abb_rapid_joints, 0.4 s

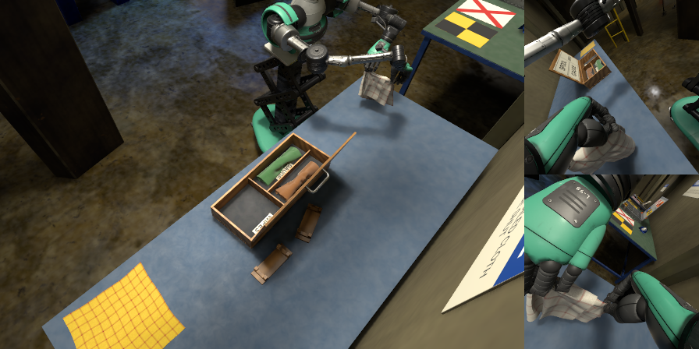R joints 98 15 -78 59 110 -75 -46, 578 37 1024, -1 0 -100, 3 100 0, 0, tips 16 42 125, 22 52 126, 5 46 124, -12 47 121, -28 49 109. L joints 76 38 -53 106 96 -83 -24, 437 31 1024, -4 0 -100, -3 100 0, 0, tips 12 -59 117, 20 -51 122, 3 -65 124, -12 -58 121, -27 -60 109. Torso joints 238. Base. Camera 1052 -1309 2069, -40 41 -82, 69 72 2
T_ROB_R: MoveAbsJ [97.6,14.9,-77.6,59.1,109.9,-74.8,-45.6], vmax, fine, tool0;
T_ROB_R: g_MoveTo 0.0;
T_ROB_R: Set_thumb [16.4,41.9,124.8];
T_ROB_R: Set_index [21.8,51.9,126.2];
T_ROB_R: Set_middle [4.6,45.5,124.1];
T_ROB_R: Set_ring [-12.1,47.3,121.4];
T_ROB_R: Set_little [-27.6,49.2,109.4];
T_ROB_L: MoveAbsJ [75.6,37.7,-53.4,106.3,96.3,-83.0,-24.0], vmax, fine, tool0;
T_ROB_L: g_MoveTo 0.0;
T_ROB_L: Set_thumb [11.6,-59.0,117.2];
T_ROB_L: Set_index [20.4,-50.6,121.9];
T_ROB_L: Set_middle [2.8,-65.3,124.3];
T_ROB_L: Set_ring [-12.4,-57.8,121.2];
T_ROB_L: Set_little [-27.4,-60.0,109.2];
Set_torso [238.0];
Set_base [0.0,0.0,0.0];

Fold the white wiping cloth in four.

T_ROB_R: MoveAbsJ [97.9,15.1,-77.3,58.9,110.0,-75.3,-45.7], vmax, fine, tool0;
T_ROB_R: Set_thumb [21.1,82.1,101.1];
T_ROB_R: Set_index [18.3,26.8,113.7];
T_ROB_R: Set_middle [4.8,37.5,118.4];
T_ROB_R: Set_little [-27.0,49.4,109.3];
T_ROB_L: MoveAbsJ [76.2,37.2,-53.3,106.1,96.6,-83.4,-23.4], vmax, fine, tool0;
T_ROB_L: Set_thumb [19.7,-77.3,105.0];
T_ROB_L: Set_index [19.8,-40.3,116.9];
T_ROB_L: Set_middle [3.9,-56.1,121.1];
T_ROB_L: Set_ring [-12.5,-58.2,121.2];
T_ROB_L: Set_little [-27.4,-59.9,109.2];
Set_base [-0.1,0.0,0.0];
